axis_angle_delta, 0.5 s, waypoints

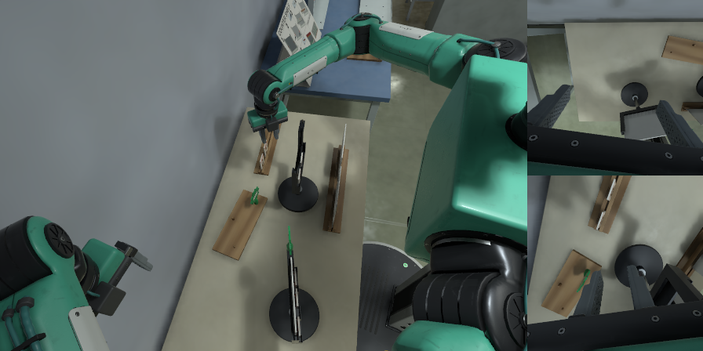R 560 -159 239, 0 0 -100, -72 -70 0, 32. L 544 424 516, 0 0 -100, 0 -100 0, 110. Base. Camera 273 397 996, 27 -46 -84, -91 -40 -8

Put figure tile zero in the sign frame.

right position: 4.9 -1.5 -8.7; rotation: 0.00 0.00 -1.00 32.9
left position: 0.0 0.0 0.0
base: 0.0 0.0 0.0
